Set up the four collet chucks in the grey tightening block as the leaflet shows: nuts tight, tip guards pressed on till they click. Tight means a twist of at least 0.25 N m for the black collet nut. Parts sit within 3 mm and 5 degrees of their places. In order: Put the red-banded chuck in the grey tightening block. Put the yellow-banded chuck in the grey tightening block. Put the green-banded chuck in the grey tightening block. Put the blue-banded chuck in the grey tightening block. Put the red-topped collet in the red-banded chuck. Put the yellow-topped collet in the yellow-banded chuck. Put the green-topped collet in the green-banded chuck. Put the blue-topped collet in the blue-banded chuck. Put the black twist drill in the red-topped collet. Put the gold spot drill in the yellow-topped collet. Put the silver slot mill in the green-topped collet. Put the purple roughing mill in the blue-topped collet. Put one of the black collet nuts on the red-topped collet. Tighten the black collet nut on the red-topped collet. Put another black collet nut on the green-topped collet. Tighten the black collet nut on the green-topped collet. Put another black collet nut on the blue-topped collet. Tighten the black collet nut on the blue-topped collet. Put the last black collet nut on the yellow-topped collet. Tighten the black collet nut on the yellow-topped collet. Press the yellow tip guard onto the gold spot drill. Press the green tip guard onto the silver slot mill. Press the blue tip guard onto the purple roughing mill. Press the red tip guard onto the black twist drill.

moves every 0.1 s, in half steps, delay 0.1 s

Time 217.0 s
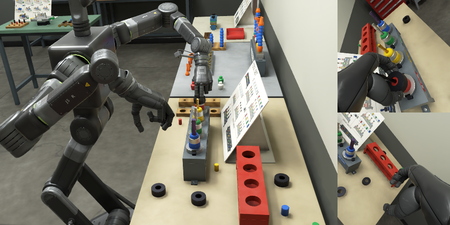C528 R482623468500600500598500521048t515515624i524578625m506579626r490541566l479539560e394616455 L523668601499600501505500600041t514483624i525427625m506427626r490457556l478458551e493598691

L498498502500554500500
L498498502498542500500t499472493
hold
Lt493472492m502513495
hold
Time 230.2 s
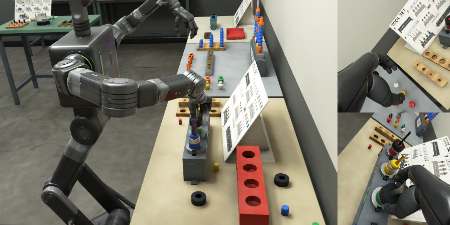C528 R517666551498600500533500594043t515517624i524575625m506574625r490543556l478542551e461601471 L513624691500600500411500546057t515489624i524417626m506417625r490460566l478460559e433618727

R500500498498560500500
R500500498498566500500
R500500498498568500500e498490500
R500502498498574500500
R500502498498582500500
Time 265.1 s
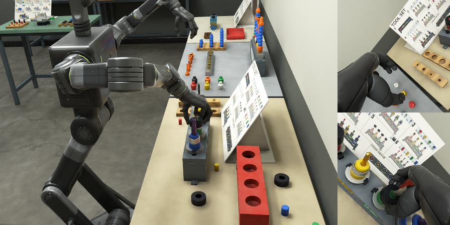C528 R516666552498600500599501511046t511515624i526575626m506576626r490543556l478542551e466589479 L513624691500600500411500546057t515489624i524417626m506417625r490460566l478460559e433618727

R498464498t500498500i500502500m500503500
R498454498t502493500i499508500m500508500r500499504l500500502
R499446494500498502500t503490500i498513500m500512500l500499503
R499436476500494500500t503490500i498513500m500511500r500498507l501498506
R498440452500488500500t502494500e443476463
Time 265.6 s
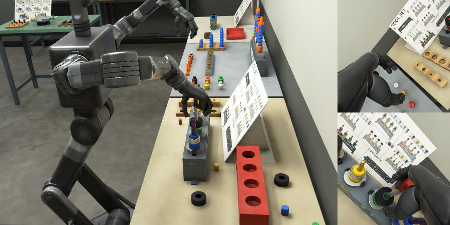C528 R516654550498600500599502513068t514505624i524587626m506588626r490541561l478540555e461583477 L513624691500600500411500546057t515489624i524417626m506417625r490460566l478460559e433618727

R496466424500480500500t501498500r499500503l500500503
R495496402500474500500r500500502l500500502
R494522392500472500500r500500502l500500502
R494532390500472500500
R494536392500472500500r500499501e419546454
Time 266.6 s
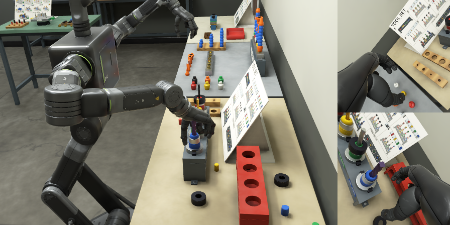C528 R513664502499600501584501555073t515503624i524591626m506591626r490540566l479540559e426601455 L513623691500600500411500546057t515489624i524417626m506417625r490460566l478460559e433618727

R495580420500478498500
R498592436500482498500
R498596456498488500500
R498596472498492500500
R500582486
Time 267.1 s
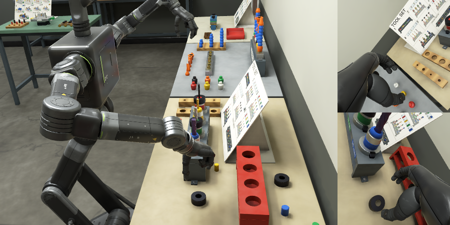C528 R513684488499600500576500565073t515503624i524591626m506591626r490540566l478539559e427608455 L513623691500600500411500546057t515489624i524417626m506417625r490460566l478460559e433618727

R499562494
R500534500
hold
R500500500
hold
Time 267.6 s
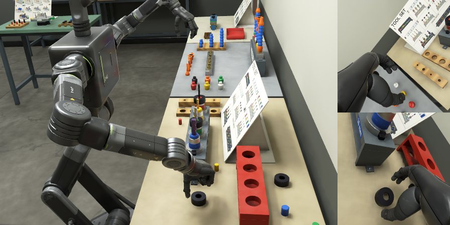C528 R513694487499600500575500566073t515503624i524591626m506591626r490540566l478539559e429611455 L513623691500600500411500546057t515489624i524417626m506417625r490460566l478460559e433618727

hold
hold
hold
R502498502
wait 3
R504520497t500503500i500499500m500497500
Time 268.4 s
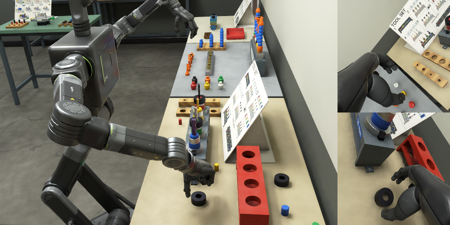C528 R513694487499600500575500566073t515503624i524591626m506591626r490540566l478539559e429611456 L513623691500600500411500546057t515489624i524417626m506417625r490460566l478460559e433618727

R506538497t500508500i500494500m500492500
R504548497t500512500i500490500m500488500
R502542498t500511500i500490500m500488500
R502528500t500510500i500490500m500487500
Rt500497500i500488500m500494500
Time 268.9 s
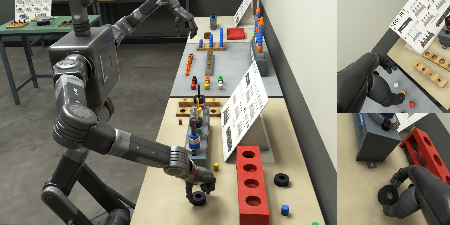C528 R514704486499600500575501566046t515516625i524578626m506575626r490540566l478539559e433615457 L513623691500600500411500546057t515489624i524417626m506417625r490460566l478460559e433618727

R500500500i500494500m500499500
Rt500502500i500499500m500497499
Rt501512499i499497499m500494498r500501499l501501499
Rt501518497i499493498m500492497r500500497l501501497
Rt501519497i499491498m500491497
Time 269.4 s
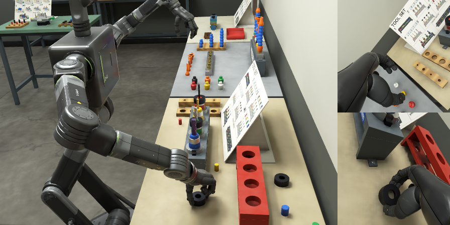C528 R514704486499600500575500566043t515514625i523573626m506572625r490540565l479539559e433615457 L513623691500600500411500546057t515489624i524417626m506417625r490460566l478460559e433618727

Rt501519497i499490498m500490497r500500497l500500497
Rr500500497
Rr500500497l500500498
Rr500500497l501501498
R500486500e498488498
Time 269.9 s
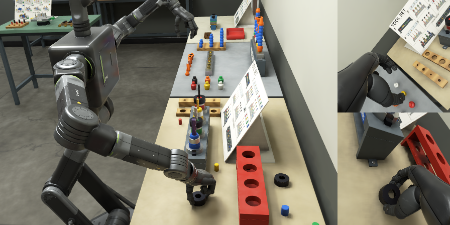C528 R514704486499600500575500566042t515515624i524573625m506571625r490540560l479540554e433615457 L513623691500600500411500546057t515489624i524417626m506417625r490460566l478460559e433618727

R500462500r500501497l500501498e494478497
R500432500
R500404500
R500390502r499501499l500501499
R501382504500498500500
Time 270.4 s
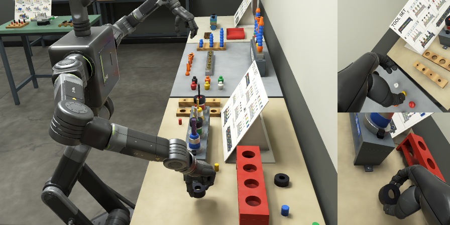C528 R514690486500600500575500566042t515515624i524573625m506571625r490541557l479541552e428608455 L513623691500600500411500546057t515489624i524417626m506417625r490460566l478460559e433618727

R500382512500496500500
R499384526500492500500r500502499e486470500
R500390544500488502500
R500398561500484502500
R500412577500480502500
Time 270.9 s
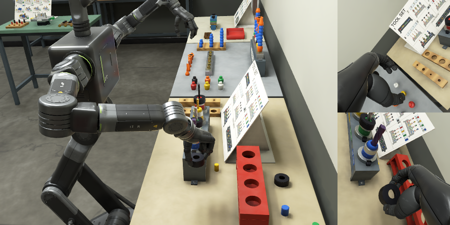C528 R514662493500600500571500570042t515515624i524573625m506571625r490543556l478542551e425602455 L513623691500600500411500546057t515489624i524417626m506417625r490460566l478460559e433618727

R500422589500478500500
R499432599500476500500e542466515
R499438601500474500500e547462518
R498448595502474500500e549464522
R499460581502478500500
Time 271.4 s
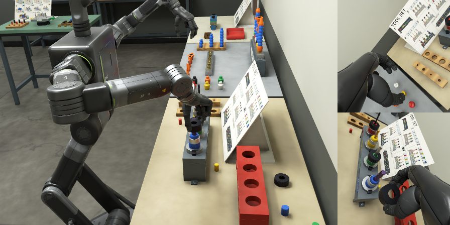C528 R513644516500600499556501583042t515515624i524573625m506571625r490543556l478542551e435594459 L513623691500600500411500546057t515489624i524417626m506417625r490460566l478460559e433618727

R500482559502484500500
R499510536
R498524516500496500500
R499516504
R500504498
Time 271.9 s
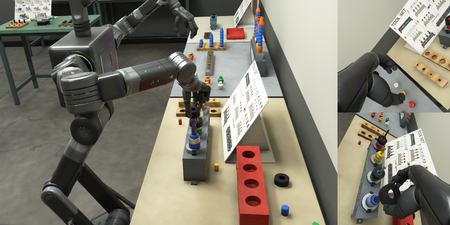C528 R513644527500600499547500588042t515515624i524573625m506571625r490543556l478542551e440593461 L513624691500600500411500546057t515489624i524417626m506417625r490460566l478460559e433618727

hold
hold
R504524499
R506550499500500502500
R504576497
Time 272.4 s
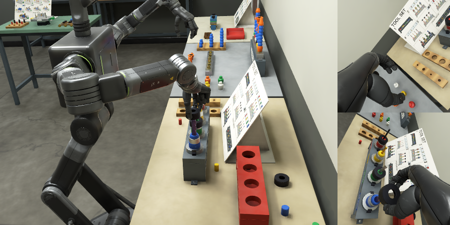C528 R514647527500600500547500588042t515515624i524573625m506571625r490543556l478542551e442594461 L513623691500600500411500546057t515489624i524417626m506417625r490460566l478460559e433618727

R502584498e512518502
R500572498e510514503
R500552498e508516501
R498532498e504514499
R498522498
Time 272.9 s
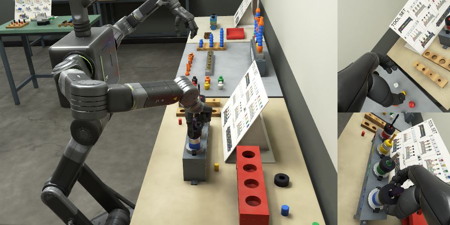C528 R514664527499600500547501588042t515515624i524573625m506571625r490543556l478542551e444599461 L513623691500600500411500546057t515489624i524417626m506417625r490460566l478460559e433618727

R498512498
Rt499519497i500491498m500491498
hold
hold
R502502498t500510499i499496499m500496499
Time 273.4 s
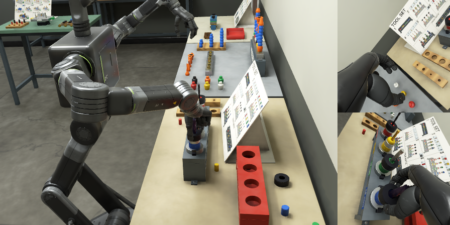C528 R514666527499600500547501588042t515515624i525572625m507571625r490543556l478542551e444599461 L513623691500600500411500546057t515489624i524417626m506417625r490460566l478460559e433618727

R502502498498504500500t501500500i499500500m499500500
R502502498498522500500t500501500m500499500
R502502498500542500500t500501500m500499500
R500500498500558500500t500504500r500497510l501497508
R498500498500564500500t502509499i499497499m500497499r500497509e488488498
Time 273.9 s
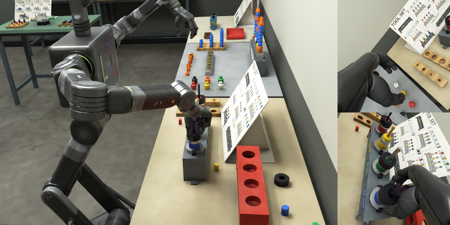C528 R514667527499600499563501578045t514513625i524574625m506572626r490543556l478542552e442597461 L513624691500600500411500546057t515489624i524417626m506417625r490460566l478460559e433618727

R498498500500568500500t502514498i499495499m500495498r500499504l500499503e491506495
R498500500500574500500t503516498i499493499m500493498r500500497l500500497
R500498500500578498500r500500497l501500497
R500498502500582498500t504514498r500500497l501501498
R500498502498592498500i500494499m499494498r500501497l501501498
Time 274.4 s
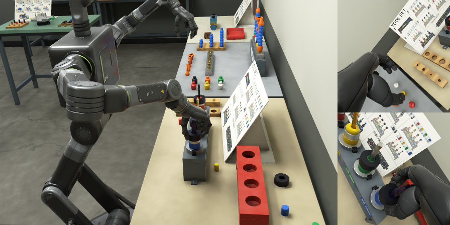C528 R514667526499600499598501520043t513514624i524573625m507571625r490540561l479539555e443598461 L513623690500600500411500546057t515489624i524417626m506417625r490460566l478460559e433618727

R503498504498602498500t505513499i500495499m499495498l500500498e574494539
R503498504498610498500t505512499i500496499r500501497l500500498
R503498504500610498500t505511499m500496499e594486566
R504498501498610498500l500501499
R504498501498600500500t506512499r499501499l500501499
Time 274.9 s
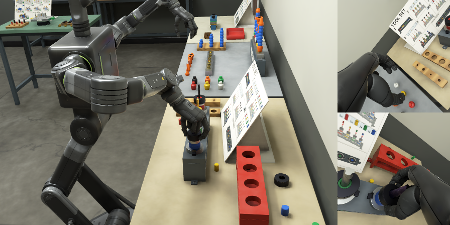C528 R514667526500600500577500436043t513513624i524572625m505571625r490541557l479540552e462597473 L513623691500600500411500546057t515489624i524417626m506417625r490460566l478460559e433618727

R504498501498566500500t506513499i499497500
R504498501t506514499r500501499l500501499
Rm501495499r500501499
Rt507513499
R502500498t506511499
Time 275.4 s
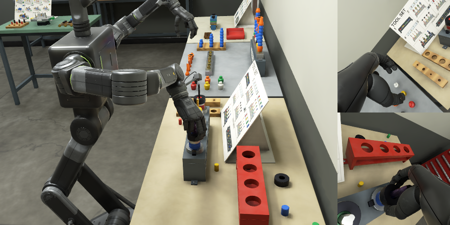C528 R513667526500600499556499417043t513514624i523572625m506572626r490543556l478542551e468598478 L513623691500600500411500546057t515489624i524417626m506417625r490460566l478460559e433618727

Rt506511499m500495498
hold
hold
hold
R504498501t502506500i500498500m500498500
R506498501500496502500t500501500i500499500m500499500
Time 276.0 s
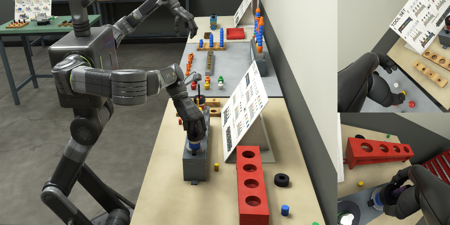C528 R513667526500600499556499417044t514513625i523573626m506572626r490543556l478542551e468598478 L513623691500600500411500546057t515489624i524417626m506417625r490460566l478460559e433618727

R506498501500478502500t500499500i500501500m500501500
R504500501500454502500t501499500i500502500m500501500
R502500500500424502500t501499500i500503500m500502500e447498452
R500500498502400502500t501498500i500503500m500502500
R497498496502386502500t500497500i500503500m500503500e404502430
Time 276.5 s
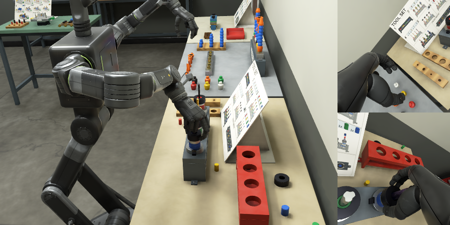C528 R515667527498600499587501451050t515510625i523575626m506574626r490543556l478542551e459598470 L513624691500600500411500546057t515489624i524417626m506417625r490460566l478460559e433618727

R496498497502382500500
R498498498502394500500e422500456
R500500500502404500500t500503500i500502500m500503500r500499502l500499501e444492473
R500500500502414502500t500505500r500498506l501498505
R500498500502422502500t500505500r500499505l500499504
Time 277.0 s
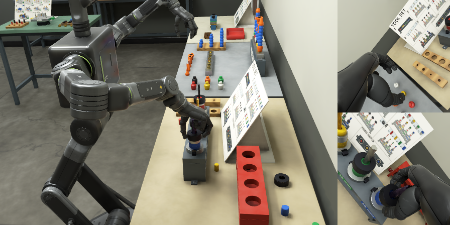C528 R514667527498600498591502542052t515512625i523579626m506579626r490541560l478540554e442597461 L513624691500600500411500546057t515489624i524417626m506417625r490460566l478460559e433618727

R502498498502428500500m501501500r500499503l500500504
R502498498502430500500r500498503l501499504e502494502
R502498498502430500500t500502500r500499503
R502498498502426500500
R500500500502422502500r500500502l500500501
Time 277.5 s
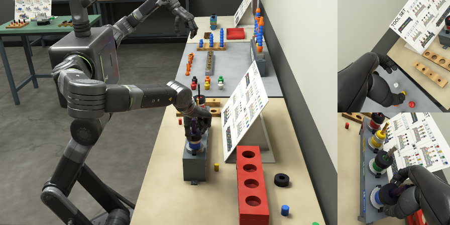C528 R514667527499600498555502583051t515513625i523579626m507579626r490540564l479539559e443598461 L513623691500600500411500546057t515489624i524417626m506417625r490460566l478460559e433618727

R500500500502410502500r500500501
R498500500502396502500r500500501e567522534
R498500500502384502500
R500498500502380500500r500500501e584508557
R498500498500380500500
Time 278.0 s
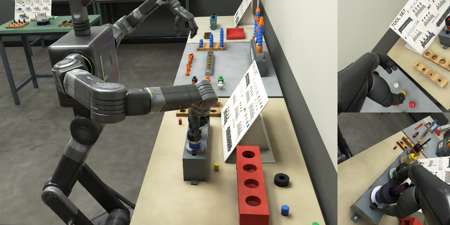C528 R514667527499600499470500595050t515514625i523579626m507579626r490540565l479539559e459604470 L513624691500600500411500546057t515489624i524417626m506417625r490460566l478460559e433618727

R498498498500382502500
R498498498500382502500e572498573
R499500496498382502500
R499500494498414500500
R499500496498458500500
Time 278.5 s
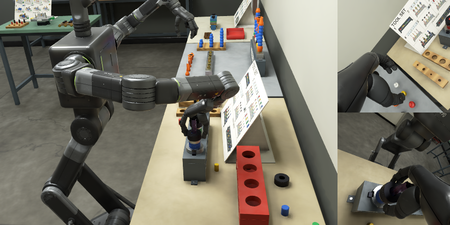C528 R514667527499600500405499532051t515514625i524580626m507579626r490540566l479539559e475604485 L513624691500600500411500546057t515489624i524417626m506417625r490460566l478460559e433618727

hold
hold
hold
hold
R496496499t500501500
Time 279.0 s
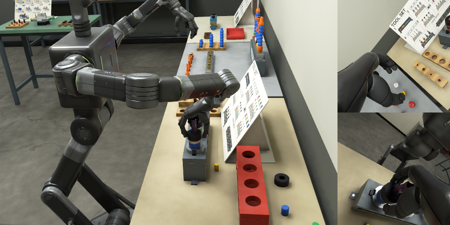C528 R514667527499600499404499527051t515514625i524580626m507580626r490540566l479539559e476604486 L513623691500600500411500546057t515489624i524417626m506417625r490460566l478460559e433618727

R492494497500504500500t500505500i500500499
R492494497500522500500
R496498497500546498500t500501500i500499500m500498500e480498474
R497500496500578498500t501510498i500494500m500494498r500501499l500500499
R498500498500602498500t502523495i499487499m499488497r500500497l500500498e444496441
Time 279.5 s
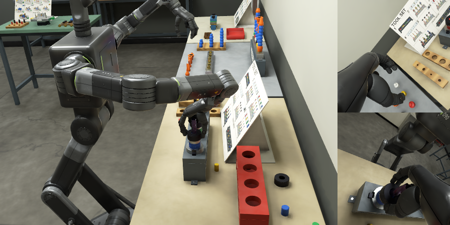C528 R513666527500600499415500553046t515517625i524578625m507578625r490540565l479539559e471604481 L513623691500600500411500546057t515489624i524417626m506417625r490460566l478460559e433618727

R496500499500616500500t503533490i499484497m499484495l501500497
R498498498500620498500t503529492i499486498m499486496r500500497e418492430
R498498500500618498500m500485496r500500497l501501498
R500498500500618498500t503525494i498488498m500487497r500500497l501501498
R500498500502610498500t502521495i498490498m500489498r500500497l500500498e424486456
